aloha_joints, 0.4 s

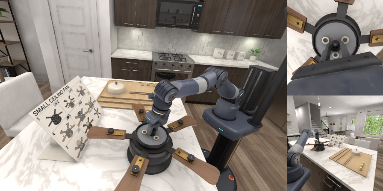R joints -11 66 18 -10 94 82, 720 87 160, 6 -17 -98, -95 -30 0, 33. Torso joints 561. Base. Camera 1001 517 614, -40 -78 -47, -90 42 7
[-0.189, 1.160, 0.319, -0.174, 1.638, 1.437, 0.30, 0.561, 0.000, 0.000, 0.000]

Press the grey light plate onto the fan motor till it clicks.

[-0.188, 1.170, 0.365, -0.170, 1.590, 1.441, 0.21, 0.559, 0.000, 0.000, 0.000]
